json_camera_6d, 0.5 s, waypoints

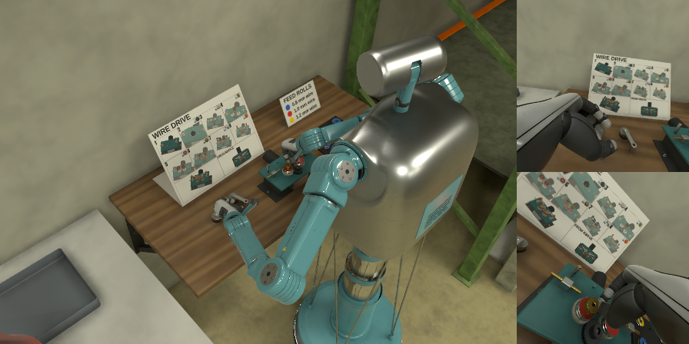R 117 -35 1880, 2 67 74, -54 -62 57, 0, tips 13 50 117, 17 52 123, 7 45 63. L -75 113 1676, 34 -3 94, 89 34 -32, 22, tips 15 -29 125, 24 -66 126, 6 -65 126. Base. Camera 1461, 0 -68 -73
{"right": {"position": [0.117, -0.035, 1.880], "rotation": [-0.839, 0.414, -0.353, -0.544, -0.618, 0.568], "gripper": 0.000, "thumb": [0.013, 0.050, 0.117], "index": [0.017, 0.052, 0.123], "middle": [0.007, 0.045, 0.063]}, "left": {"position": [-0.075, 0.113, 1.676], "rotation": [0.307, -0.941, -0.139, 0.887, 0.336, -0.316], "gripper": 0.022, "thumb": [0.015, -0.029, 0.125], "index": [0.024, -0.066, 0.126], "middle": [0.006, -0.065, 0.126]}, "base": [0.000, 0.000, 0.000]}

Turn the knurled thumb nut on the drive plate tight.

{"right": {"position": [0.113, -0.030, 1.873], "rotation": [-0.833, 0.414, -0.366, -0.553, -0.612, 0.566], "gripper": 0.006, "thumb": [0.014, 0.032, 0.121], "index": [0.017, 0.061, 0.125], "middle": [0.007, 0.045, 0.063]}, "left": {"position": [-0.076, 0.114, 1.675], "rotation": [0.306, -0.941, -0.142, 0.887, 0.336, -0.316], "gripper": 0.022, "thumb": [0.015, -0.029, 0.124], "index": [0.024, -0.066, 0.126], "middle": [0.006, -0.065, 0.126]}, "base": [0.000, 0.000, 0.000]}
